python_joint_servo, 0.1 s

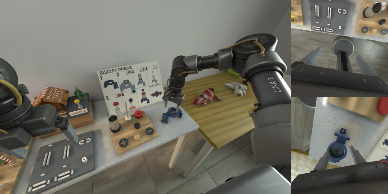R joints 111 38 -126 99 -65 13 -160, 537 -334 942, 0 -1 -100, 79 62 0, 63. L joints 142 29 -105 137 -62 39 -158, 343 173 1154, 0 0 -100, 0 -100 0, 110. Torso joints 734. Base. Camera 131 -28 1439, 73 -24 -64, -31 -95 0
right.servo_j([1.942, 0.666, -2.207, 1.729, -1.139, 0.221, -2.790])
right.gripper.move(0.063)
left.servo_j([2.484, 0.503, -1.837, 2.390, -1.084, 0.675, -2.762])
left.gripper.move(0.110)
torso.move(0.734)
base.move(0.000, 0.000, 0.000)

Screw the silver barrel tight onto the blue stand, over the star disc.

right.servo_j([1.948, 0.574, -2.154, 1.746, -1.159, 0.243, -2.705])
left.servo_j([2.484, 0.504, -1.837, 2.390, -1.084, 0.674, -2.763])
